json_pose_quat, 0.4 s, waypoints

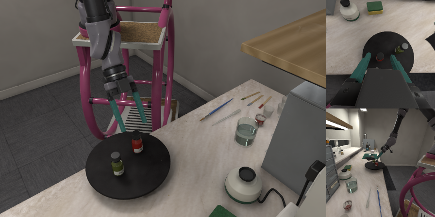R 733 158 148, 44 37 -82, 64 -76 0, 60. Camera 1278 316 656, -77 -10 -63, -12 99 0
{"arm": {"position": [0.733, 0.158, 0.148], "rotation": [0.103, -0.896, -0.327, -0.283], "gripper": 0.060}}

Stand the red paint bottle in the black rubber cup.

{"arm": {"position": [0.738, 0.162, 0.112]}}
